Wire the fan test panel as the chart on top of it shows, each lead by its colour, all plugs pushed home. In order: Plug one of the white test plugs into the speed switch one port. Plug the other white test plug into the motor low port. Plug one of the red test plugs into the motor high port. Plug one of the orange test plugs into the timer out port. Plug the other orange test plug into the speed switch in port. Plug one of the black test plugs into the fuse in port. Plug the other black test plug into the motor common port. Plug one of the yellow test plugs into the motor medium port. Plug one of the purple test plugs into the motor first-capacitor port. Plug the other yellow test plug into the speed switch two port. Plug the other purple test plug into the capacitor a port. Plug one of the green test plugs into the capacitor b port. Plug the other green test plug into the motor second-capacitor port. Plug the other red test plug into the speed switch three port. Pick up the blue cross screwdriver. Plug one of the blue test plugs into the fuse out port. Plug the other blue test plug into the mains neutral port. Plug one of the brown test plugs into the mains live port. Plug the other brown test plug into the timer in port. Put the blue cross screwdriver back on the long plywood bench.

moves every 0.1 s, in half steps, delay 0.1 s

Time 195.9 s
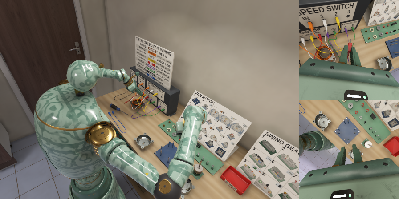C537 R548663391497596529600500510022e519638315 L493682508563577514523500403011e397654534

L581538503500442500500
L572538517500458500500
L559536529500478500500
L540524528500490500500
L523510522
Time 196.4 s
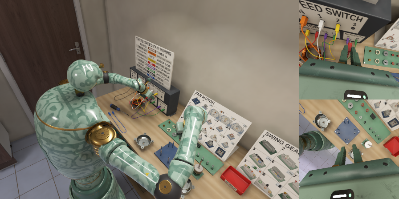C537 R548664390497595530600500510022e519638315 L514691510551576539561499421011e423657523

L512502512
L505500507
L503500504
hold
hold
